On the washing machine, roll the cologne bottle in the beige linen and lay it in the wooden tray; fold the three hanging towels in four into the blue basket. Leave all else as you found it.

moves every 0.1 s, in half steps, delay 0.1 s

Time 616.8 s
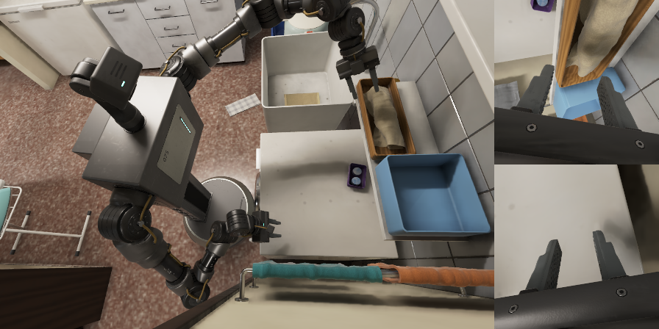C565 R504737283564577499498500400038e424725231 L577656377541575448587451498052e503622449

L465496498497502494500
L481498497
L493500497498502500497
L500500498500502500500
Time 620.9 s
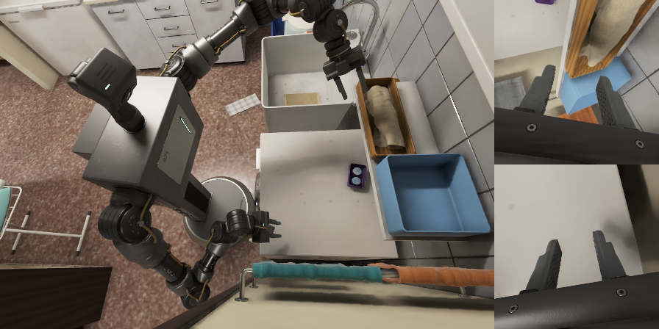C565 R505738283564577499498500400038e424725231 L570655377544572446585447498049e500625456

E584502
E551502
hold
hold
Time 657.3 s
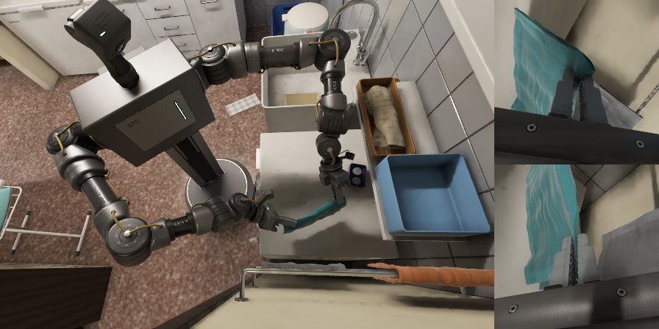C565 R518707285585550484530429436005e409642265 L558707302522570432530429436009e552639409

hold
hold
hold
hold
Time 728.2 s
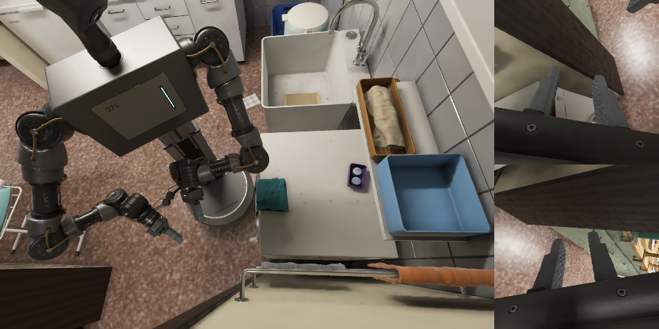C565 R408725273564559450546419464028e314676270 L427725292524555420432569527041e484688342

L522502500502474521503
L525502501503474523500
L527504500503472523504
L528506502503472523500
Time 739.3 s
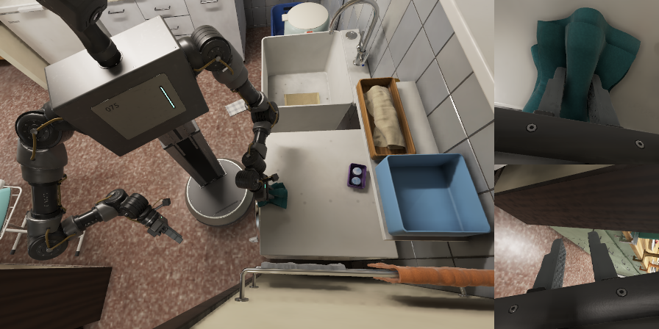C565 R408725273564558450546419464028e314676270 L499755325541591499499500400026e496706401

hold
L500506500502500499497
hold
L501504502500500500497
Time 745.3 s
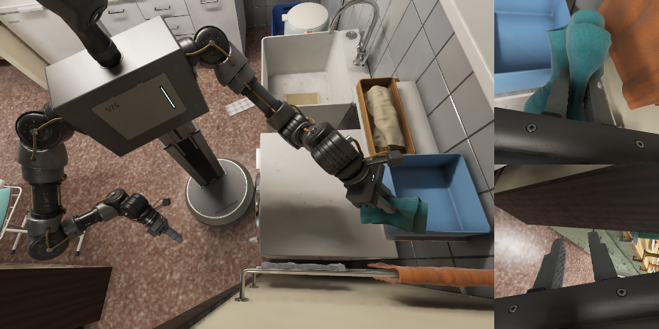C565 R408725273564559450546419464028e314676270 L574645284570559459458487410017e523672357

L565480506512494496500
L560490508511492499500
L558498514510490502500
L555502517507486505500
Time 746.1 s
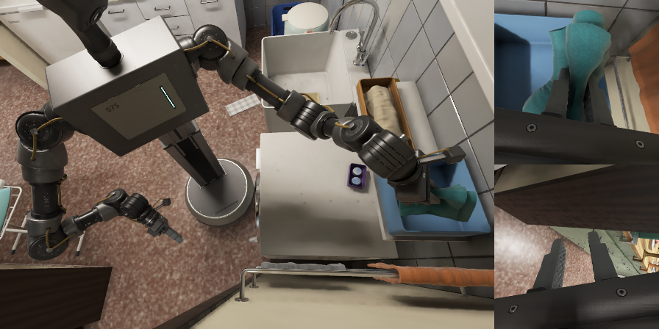C565 R408725273564559450546419464028e314676270 L596643289572566478473497404017e533656356

L536508523504482513500
L529514519504486513497
L525518514505486515500
L524526513504486518500
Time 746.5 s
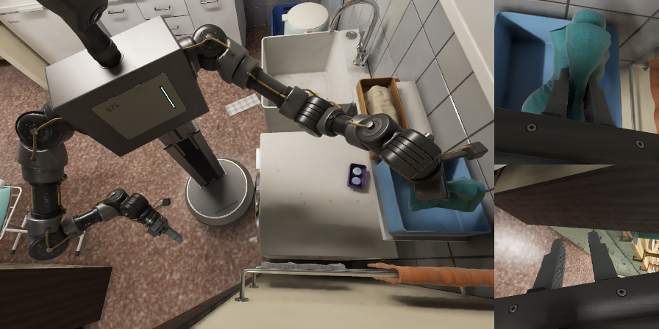C565 R408725273564559450546419464028e314676270 L603645293567573488484498401017e535650355

L521532510503486521500
L519540511503488521500
L514540511503490519500
L513540509502492517500
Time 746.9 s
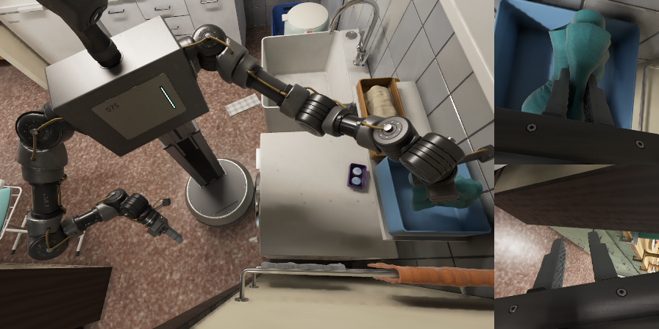C565 R408725273564559450546419464028e314676270 L607652295557582495492500400017e535644352

L511538508501492515500
L511538508503494514500
L508538507502496513500
L507536505501498511500
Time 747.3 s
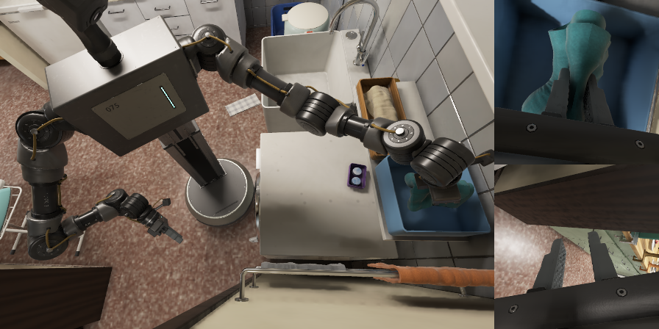C565 R408725273564559450546419464028e314676270 L610660296548588499497500400017e535641351

L505536506500498509500
L504530504499498507500
L504520503500498504500
L501510502499498503500
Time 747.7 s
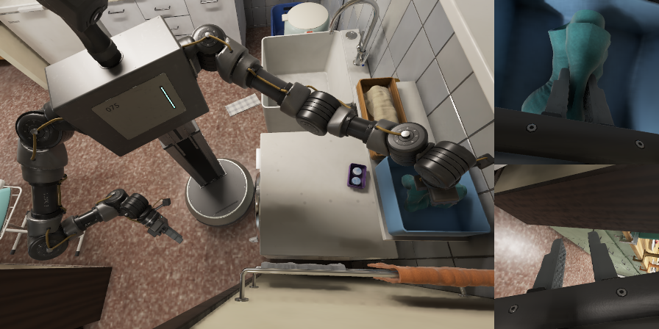C565 R408725273564559450546419464028e314676270 L611666297543590499497500400017e535640351

L500502500501498502500
L500500500
hold
hold
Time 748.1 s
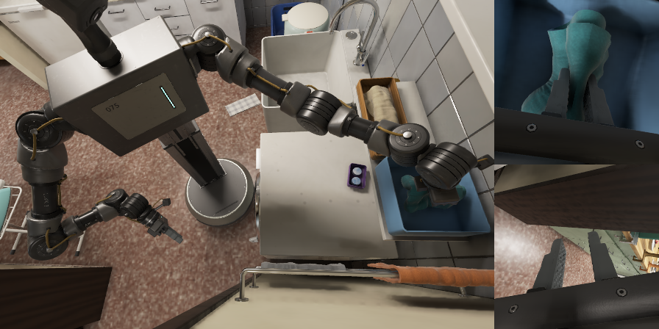C565 R408725273564559450546419464028e314676270 L611667297542591499498500400017e535639350

L499498503500498500500
hold
hold
L500500500
hold
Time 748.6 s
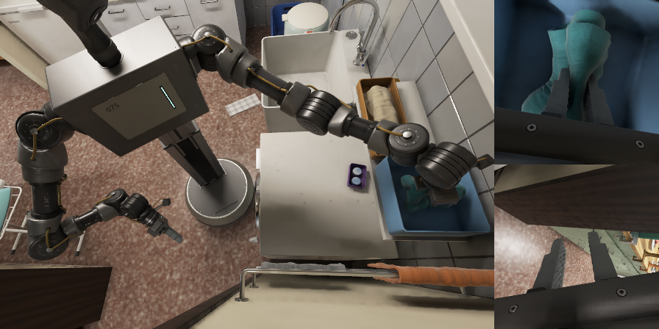C565 R408725273564559450546419464028e314676270 L611667298542591499498500400017e535639350

hold
hold
hold
hold
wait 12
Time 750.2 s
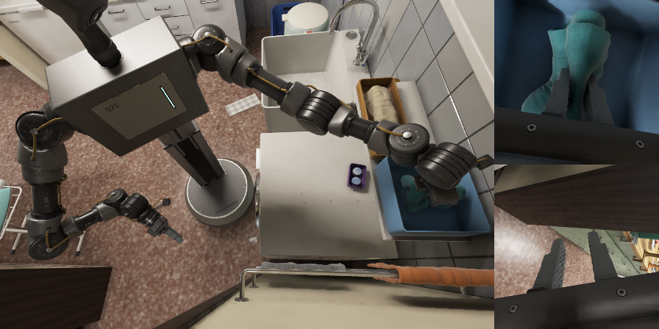C565 R408725273564559450546419464028e314676270 L611667297542591499498500400017e535639350

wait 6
L498504501
L498508501
L501516502
L501522502501500502500
L501528502
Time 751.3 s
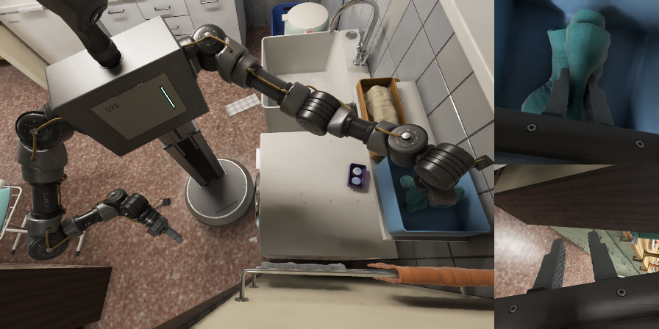C565 R408725273564559450546419464028e314676270 L611668297542591499498500400017e535640351

L499530503499498503500
L501526502499498503500
L501524502
L500520500e493514499
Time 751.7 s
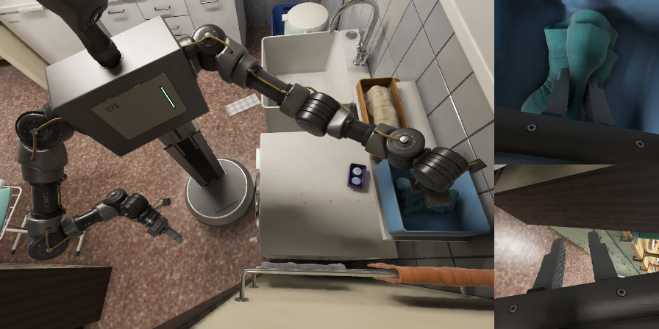C565 R408725273564559450546419464028e314676270 L611674298541591499499500400017e535642351

L498520501
L498518501
L500516500
L500514500
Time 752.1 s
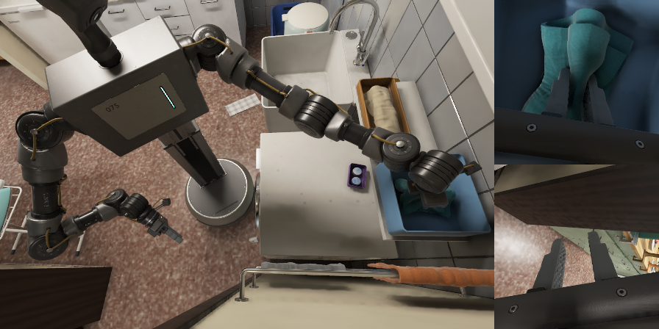C565 R408725273564559450546419464028e314676270 L611677298541591499499500400017e534644351

L500512500
hold
L501510502501500502497
hold
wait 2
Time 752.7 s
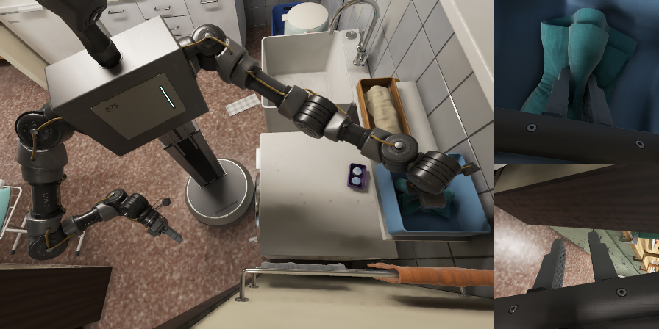C565 R408725273564558450546419464028e314676270 L611678298541591499499500400016e534644351

hold
L500508500
L500506500500500500540
L500506500500500500540
L501506502501500502540
L503506501501500502540
L503506501500500500540
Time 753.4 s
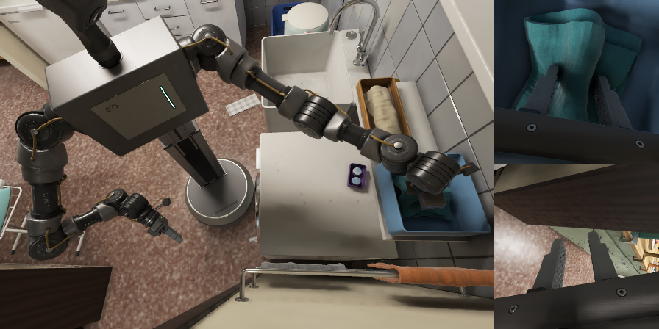C565 R408725273564558450546419464028e314676270 L611678298541591499499500400050e534645351

L501506502500500500531
L501506502
hold
hold
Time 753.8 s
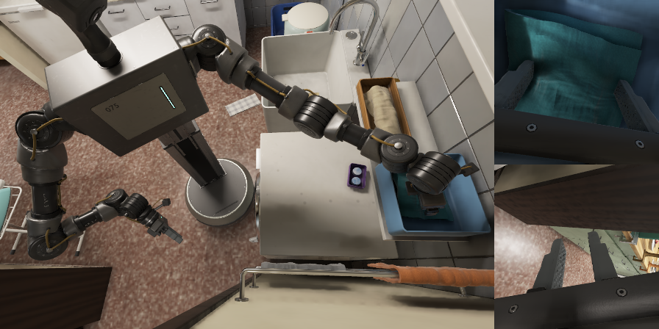C565 R408725273564558450546419464028e314676270 L611678298541591500498500400095e534645351

hold
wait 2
L503498501
L500490500
L500478500
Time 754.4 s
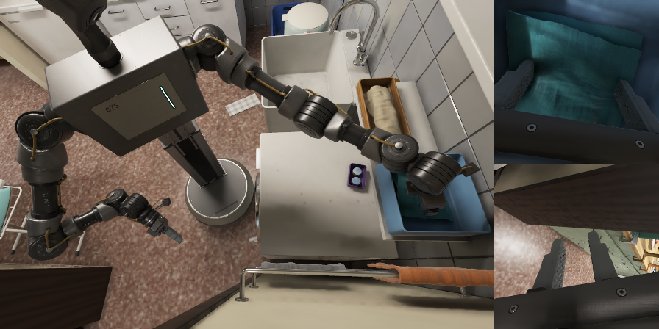C565 R408725273564558450546419464028e314676270 L611678298541591500499501400095e534644351

L500468500499500498500
L500458500
L497458499498500496497
L495460498498500496500
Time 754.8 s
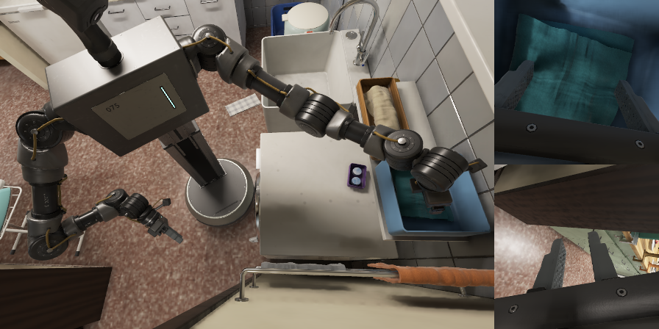C565 R408725273564559450546419464028e314676270 L611672298542591500499500400095e535642351

L495462498500502496500
L493462499501502493497
L493462499500504491500
L490462498497504490497
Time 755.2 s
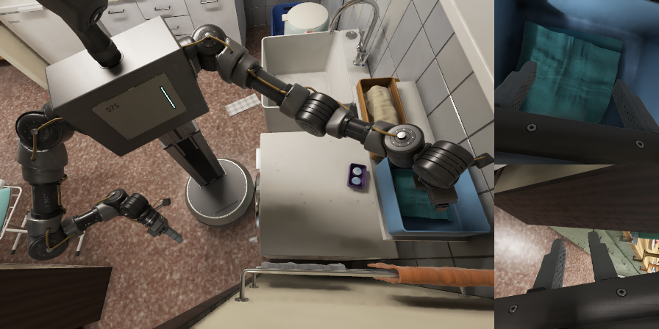C565 R408725273564559450546419464028e314676270 L610664297545589499498500400089e535642351

L488460499496504488500
L486462498498504487497
L484462499497506486500
L479462499497506484497
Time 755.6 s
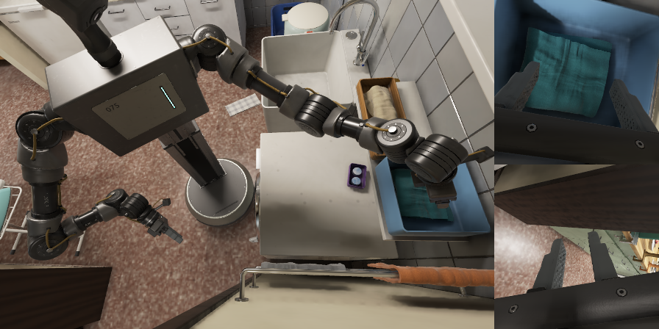C565 R408725273564559450546419464028e314676270 L608657297552585496494499400083e535645352

L471460501493506481500
L461456502491508478497
L453454505489510474500
L449456505489510472497
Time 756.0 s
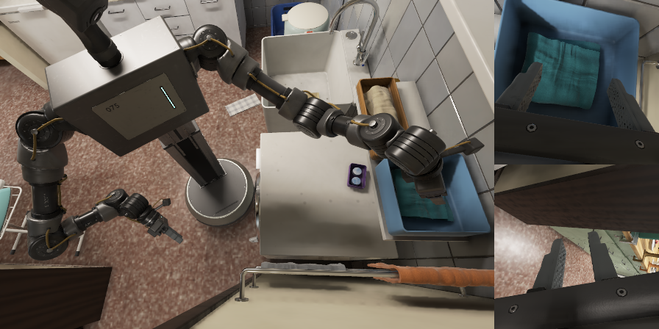C565 R408725273564559450546419464028e314676270 L602649297563577489489495401077e534652355

L452462506488510475500
L462472503491508482497
L472480503494506487500
L487490500496502493497
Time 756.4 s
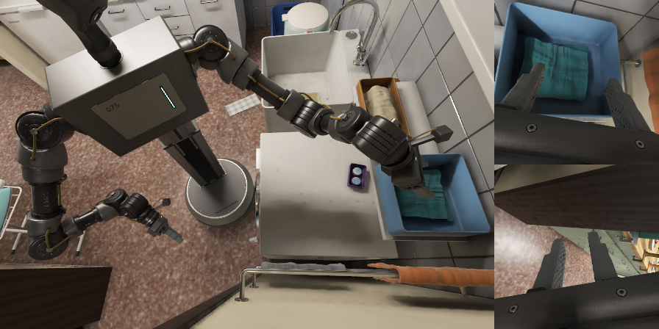C565 R408725274564559450546419464028e314676270 L593642298573566480482490402071e533660360

hold
L500500500500500500497
hold
L500500500500500500497
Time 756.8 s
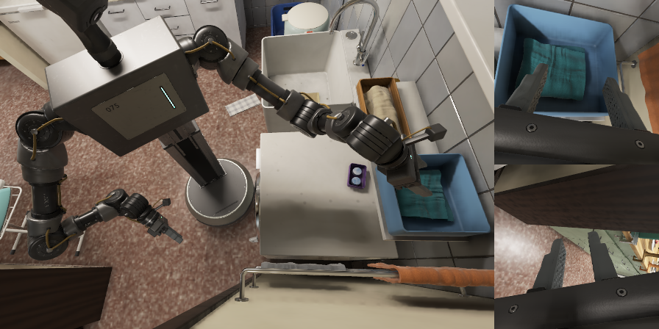C565 R408725273564559450546419464028e314676270 L592641298574564479481490402065e533661361

hold
L500500500500500500497
hold
L500500500500500500497
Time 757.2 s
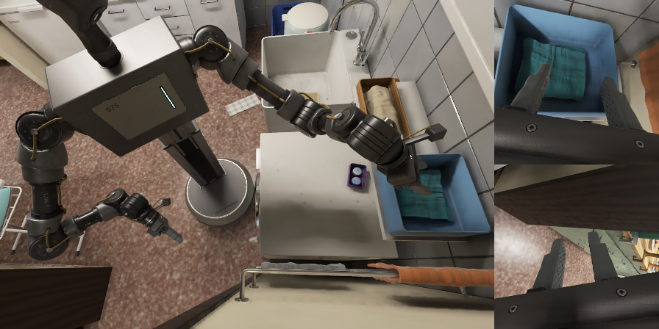C565 R408725273564559450546419464028e314676270 L592641298574564479481489402059e533661361

hold
L500500500500500500497
hold
L500498500500500500497
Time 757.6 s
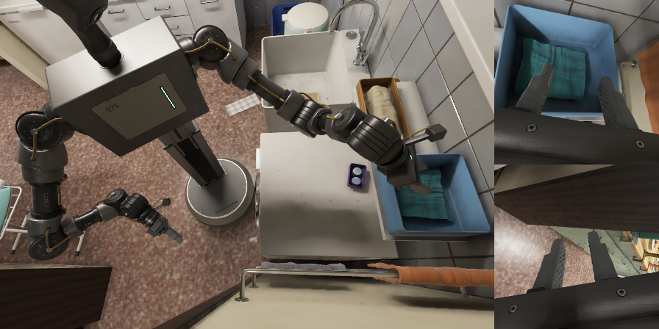C565 R408725273564559450546419464028e314676270 L592641298574564479481490402053e533661361

L500492496497500499500
L503480487493498495500
L503464474485498487500
L504444462475498481500
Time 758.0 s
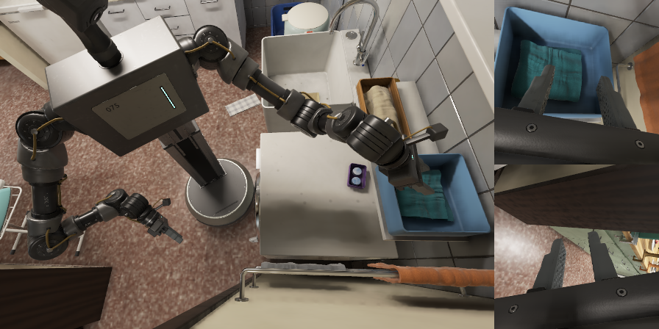C565 R408725273564559450546419464028e314676270 L592639297576562477482487403050e533660361

L501424448466502477500
L498412436461504475500
L491402427454508474500
L481400420447514475500e527446514
